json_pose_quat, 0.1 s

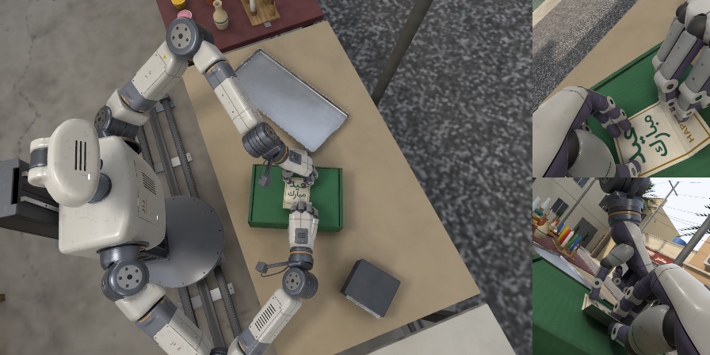R 544 -113 105, 19 68 -71, 19 68 71, 0, tips 15 40 124, 21 51 125, 5 51 123, -12 51 121, -27 50 110. L 566 -34 99, -3 -13 -99, -96 27 0, 35, tips 15 -22 124, 24 -71 125, 6 -71 125, -10 -40 66, -21 -39 59. Base. Camera 452 -320 1029, 2 32 -95, 98 -20 -4
{"right": {"position": [0.544, -0.113, 0.105], "rotation": [0.054, 0.124, 0.916, 0.379], "gripper": 0.000, "thumb": [0.015, 0.040, 0.124], "index": [0.021, 0.051, 0.125], "middle": [0.005, 0.051, 0.123], "ring": [-0.012, 0.051, 0.121], "little": [-0.027, 0.050, 0.110]}, "left": {"position": [0.566, -0.034, 0.099], "rotation": [0.052, 0.601, -0.796, 0.042], "gripper": 0.035, "thumb": [0.015, -0.022, 0.124], "index": [0.024, -0.071, 0.125], "middle": [0.006, -0.071, 0.125], "ring": [-0.010, -0.040, 0.066], "little": [-0.021, -0.039, 0.059]}, "base": [0.000, 0.000, 0.000]}

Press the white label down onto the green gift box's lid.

{"right": {"position": [0.544, -0.112, 0.105], "thumb": [0.016, 0.049, 0.121], "index": [0.020, 0.045, 0.123], "middle": [0.005, 0.048, 0.122], "ring": [-0.012, 0.049, 0.120], "little": [-0.027, 0.049, 0.110]}, "left": {"position": [0.561, -0.049, 0.097], "thumb": [0.015, -0.023, 0.124], "index": [0.024, -0.072, 0.125], "middle": [0.006, -0.071, 0.126], "ring": [-0.009, -0.040, 0.066], "little": [-0.021, -0.039, 0.060]}}
